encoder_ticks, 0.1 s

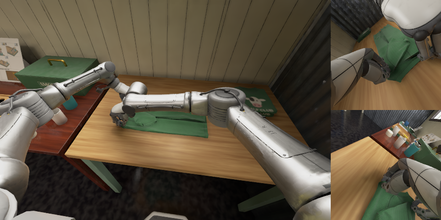R joints 79 4 -82 76 78 -44 -3, 550 289 26, 0 -1 -100, 1 100 -1, 0, tips 18 47 132, 25 62 135, 6 61 135, -12 57 132. L joints 55 52 -51 72 110 -72 -70, 689 286 26, 0 -4 -100, 0 100 -4, 0, tips 19 -50 131, 25 -63 135, 6 -60 133, -11 -58 131. Torso joints 692. Base. Head 7 46. Camera 137 13 592, 69 8 -72, 12 -99 0
2944,2090,1118,2911,2941,1545,2019,0,18,47,132,25,62,135,6,61,135,-12,57,132,2678,2638,1466,2873,3298,1227,1255,0,19,-50,131,25,-63,135,6,-60,133,-11,-58,131,692,0,0,2048,2126,2569

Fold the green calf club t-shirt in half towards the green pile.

2950,2104,1130,2933,2944,1541,2026,0,20,71,121,22,45,128,6,54,131,-12,57,132,2688,2647,1469,2888,3298,1220,1273,1,21,-70,121,22,-44,128,6,-56,131,-11,-57,131,692,0,0,2048,2126,2569
